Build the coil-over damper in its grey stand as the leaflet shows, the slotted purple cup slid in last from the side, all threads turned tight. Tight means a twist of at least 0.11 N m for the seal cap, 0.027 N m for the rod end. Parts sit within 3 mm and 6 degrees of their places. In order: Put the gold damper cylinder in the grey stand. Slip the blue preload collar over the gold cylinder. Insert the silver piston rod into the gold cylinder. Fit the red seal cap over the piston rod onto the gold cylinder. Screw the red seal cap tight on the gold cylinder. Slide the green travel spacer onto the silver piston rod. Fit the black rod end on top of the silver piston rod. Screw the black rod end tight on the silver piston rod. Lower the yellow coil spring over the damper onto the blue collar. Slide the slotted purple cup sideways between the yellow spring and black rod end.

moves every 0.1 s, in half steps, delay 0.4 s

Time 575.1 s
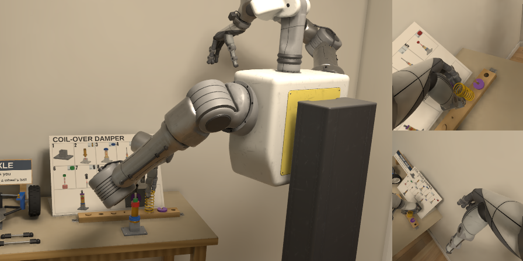C512 R526536719500600500435500576104t509490633i525612635m507613635r489613631e618515731 L468657708500600500496500400043t514479634i525420635m507420635r489457571e450615596

Lt500497500i500504500m500505500
Lt499500500i500500499m501500500
L500496498t500495499i500501499m500501499r500500499
L499480496t501490498i499503499m500503498r500500497
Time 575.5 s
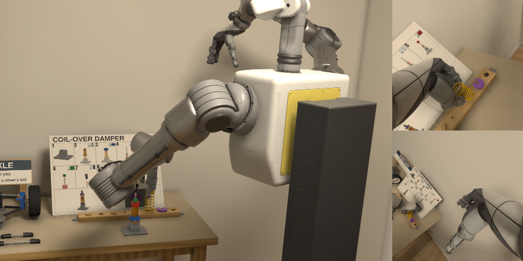C512 R526536719500600500435500576104t509490633i525612635m507613635r489613631e618515731 L468657708500600500496500400033t515474634i525425635m507425635r489457571e450615596

L501462496t501489497i499505499m499505498r500500497
L502440498t500490498r500500497
L500422498t500491498i500506499m500505499r500500497
L498404498t500491498r500500497
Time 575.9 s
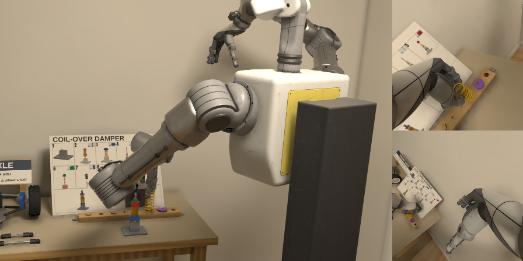C512 R526536719500600500435500576104t509490633i525612635m507613635r489613631e618515731 L468657708500600500496500400031t515473634i526426635m507427635r489457571e449615596

L499394496t500491498r500500497
L498388488t500491498r500499497
L495390477t500491498r500499497
L487406449t500490498r500499497
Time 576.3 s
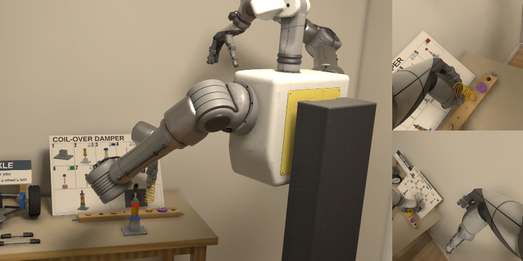C512 R526536719500600500435500576104t509490633i525612635m507613635r489613631e618515731 L468644708500600501496500400029t515472634i526427635m506428635r489456566e445609598

L481428424t500490498r500499498
L476458402t500490498r500499499
L472482391t500490498r500498499
L472500389t500490498
